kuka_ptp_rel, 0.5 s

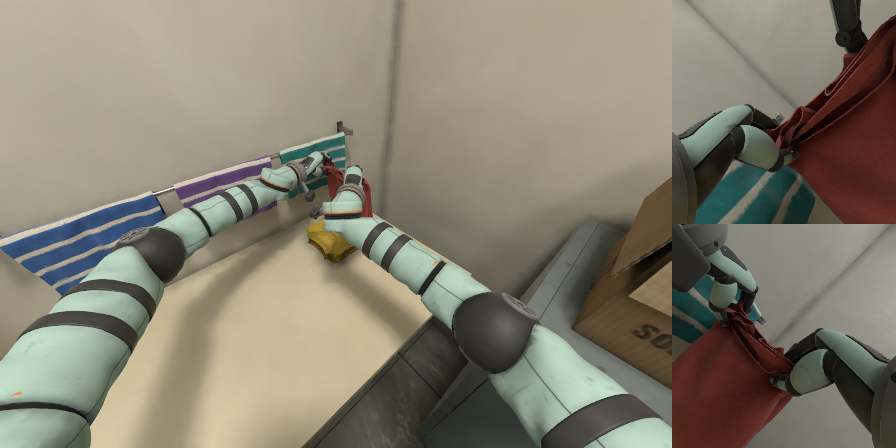R joints 91 -1 -49 46 -6 -70 100, 748 118 976, 76 -2 -65, 65 -2 76, 3, tips 12 32 104, 16 48 105, 4 48 106. L joints 83 51 -63 55 -19 2 101, 825 217 976, 70 -30 -65, -60 25 -76, 3, tips 16 -33 103, 18 -50 106, 4 -48 105. Torso joints 159. Base. Head 14 26. Camera 211 25 1282, 74 22 -63, 24 -97 -6

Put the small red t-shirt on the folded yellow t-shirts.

R: PTP_REL {A1 3.29, A2 -0.69, A3 -4.16, A4 -15.17, A5 -5.17, A6 17.04, A7 3.45}
R: GRIP(0.0)
L: PTP_REL {A1 1.07, A2 -14.79, A3 10.75, A4 -21.30, A5 -5.53, A6 5.20, A7 -9.99}
L: GRIP(0.0)
